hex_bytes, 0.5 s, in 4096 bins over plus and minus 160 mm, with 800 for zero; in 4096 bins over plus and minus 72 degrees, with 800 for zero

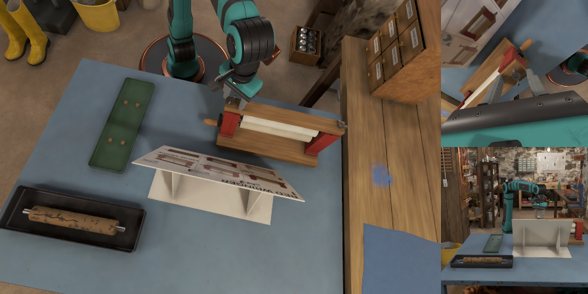R 101 589 384, 0 100 0, -74 0 67, 50. Camera 805, 9 93 36, 99 -10 0

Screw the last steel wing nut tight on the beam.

806809801800800800E94
